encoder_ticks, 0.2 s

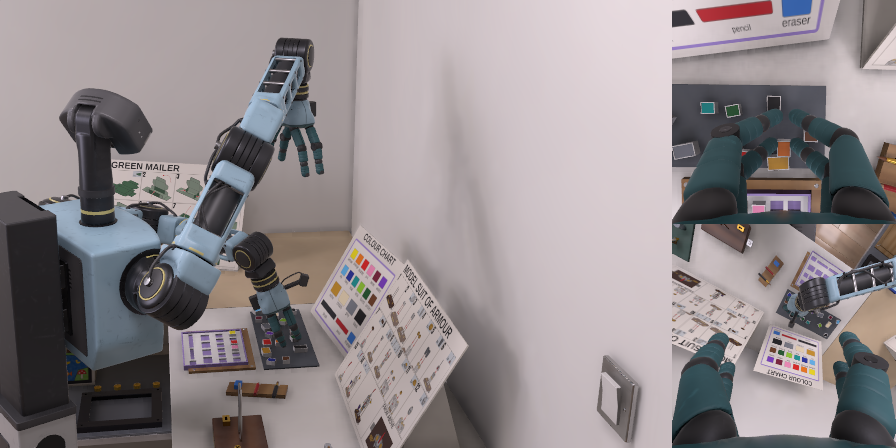R joints 142 -7 -125 32 -30 115 127, 473 -33 463, 0 0 -100, 0 100 0, 112, tips 19 -66 131, 19 66 131, -19 66 131, -19 -66 131. L joints 73 26 -85 102 59 -76 139, 496 7 51, 32 -17 -93, -47 -88 0, 5, tips 19 12 130, 19 -9 129, -19 -14 131, -19 15 131. Torso joints 643. Base. Camera -628 -1516 931, 60 73 -31, 78 -63 2
3662,1969,630,2417,1704,3361,3489,112,19,-66,131,19,66,131,-19,66,131,-19,-66,131,2883,2346,1081,3213,2716,1178,3629,5,19,12,130,19,-9,129,-19,-14,131,-19,15,131,643,0,0,2048

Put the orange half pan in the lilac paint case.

3661,1966,630,2412,1704,3363,3489,112,19,-66,131,19,66,131,-19,66,131,-19,-66,131,2898,2464,1088,3303,2793,1256,3374,0,19,7,128,19,-2,126,-19,-1,126,-19,2,126,643,0,0,2048
